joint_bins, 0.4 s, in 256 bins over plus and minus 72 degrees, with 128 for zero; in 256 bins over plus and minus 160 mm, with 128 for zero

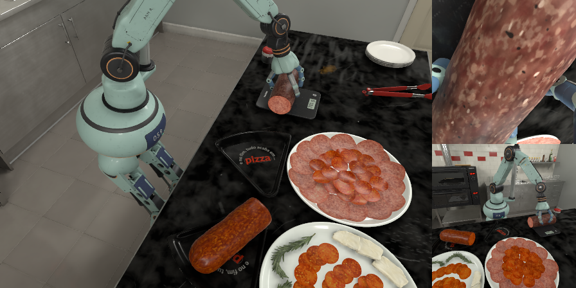R joints -30 25 103 -26 28 49, 500 251 62, 35 4 -94, 94 0 35, 83, tips 0 -67 146, 30 27 145, -31 27 146. Torso joints 266. Camera 592 -713 733, -26 64 -72, 93 37 -1

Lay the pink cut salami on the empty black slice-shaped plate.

128 127 128 128 128 127 121 128 128 128 131 126 128 124 126 128 128
